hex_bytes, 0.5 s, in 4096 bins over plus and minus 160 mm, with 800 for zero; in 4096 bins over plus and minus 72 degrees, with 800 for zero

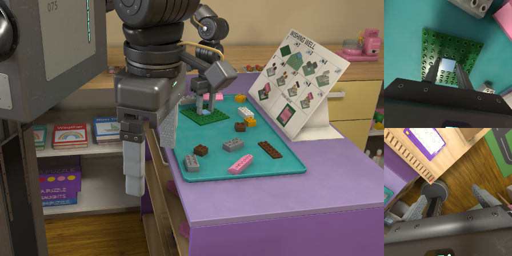R -34 287 479, 0 100 0, -26 0 -96, 110. L 81 630 1409, 0 100 0, 82 0 57, 40. Base. Camera 1437, 2 45 89, 100 -5 0

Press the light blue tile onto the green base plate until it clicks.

8008008008008008000008077FE7AC800800800A35800800800
